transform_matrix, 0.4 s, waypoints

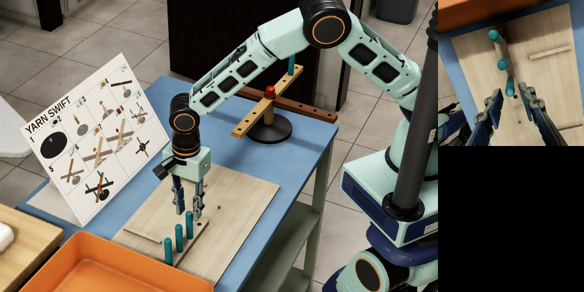R 234 501 120, 0 -1 -100, 81 58 -1, 34. Base. Camera -788 954 1191, 70 -36 -62, -46 -89 1
matrix: -0.580 0.815 -0.005 0.234 0.815 0.580 -0.005 0.501 -0.002 -0.007 -1.000 0.120; gripper: 0.034
base: 0.000 0.000 0.000

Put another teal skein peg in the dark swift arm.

matrix: -0.580 0.815 -0.005 0.233 0.815 0.580 -0.005 0.500 -0.001 -0.007 -1.000 0.049
